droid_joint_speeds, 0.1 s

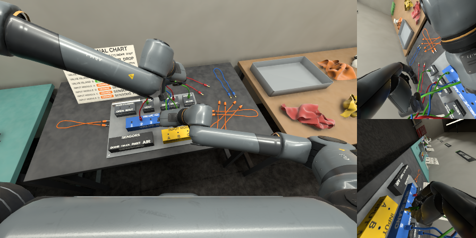R joints 34 46 -70 122 25 -41 -9, 456 47 160, 47 8 -88, -1 100 9, 6, tips 16 37 122, 25 58 124, 6 59 125, -13 53 121. L joints 110 57 -113 127 49 -49 37, 542 38 319, 41 42 -81, -46 86 21, 10, tips 17 -28 107, 26 -65 108, 6 -44 75, -13 -40 66. Torso joints 773. Base. Head 0 57. Camera 120 0 714, 54 0 -84, 0 -100 0

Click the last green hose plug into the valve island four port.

[0.00, 0.00, 0.00, 0.00, 0.00, 0.00, 0.00, 1.00, 0.000, 0.000, 0.000, 0.000, 0.000, 0.000, 0.000, 0.000, 0.000, 0.000, 0.000, 0.000, 0.00, 0.00, 0.00, 0.00, 0.00, 0.00, 0.00, 0.89, 0.000, 0.000, 0.000, 0.000, 0.000, 0.000, 0.000, 0.000, 0.000, 0.000, 0.000, 0.000, 0.000, 0.000, 0.000, 0.00, 0.00, 0.00]
